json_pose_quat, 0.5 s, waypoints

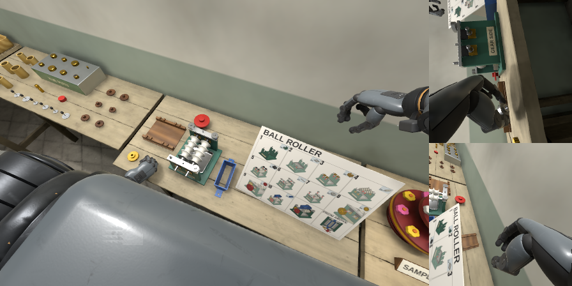R 521 -215 1149, 0 -1 -100, 78 62 0, 21, tips 17 28 123, 25 66 125, 6 65 125, -13 40 67. L 299 415 830, 66 54 -53, -70 69 -17, 12, tips 16 -26 124, 25 -63 125, 6 -45 65, -13 -42 58. Base. Head 22 60. Camera 112 25 1548, 46 18 -87, 37 -93 0
{"right": {"position": [0.521, -0.215, 1.149], "rotation": [0.004, 0.433, 0.901, -0.004], "gripper": 0.021, "thumb": [0.017, 0.028, 0.123], "index": [0.025, 0.066, 0.125], "middle": [0.006, 0.065, 0.125], "ring": [-0.013, 0.040, 0.067]}, "left": {"position": [0.299, 0.415, 0.830], "rotation": [0.469, -0.374, 0.791, 0.117], "gripper": 0.012, "thumb": [0.016, -0.026, 0.124], "index": [0.025, -0.063, 0.125], "middle": [0.006, -0.045, 0.065], "ring": [-0.013, -0.042, 0.058]}, "base": [0.000, 0.000, 0.000], "head": [0.379, 1.051]}

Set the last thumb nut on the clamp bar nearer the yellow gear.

{"right": {"ring": [-0.013, 0.040, 0.066]}, "left": {"position": [0.298, 0.413, 0.827], "rotation": [0.605, -0.331, 0.706, 0.160], "gripper": 0.000, "thumb": [0.017, -0.034, 0.122], "index": [0.024, -0.056, 0.123], "ring": [-0.013, -0.041, 0.058]}}
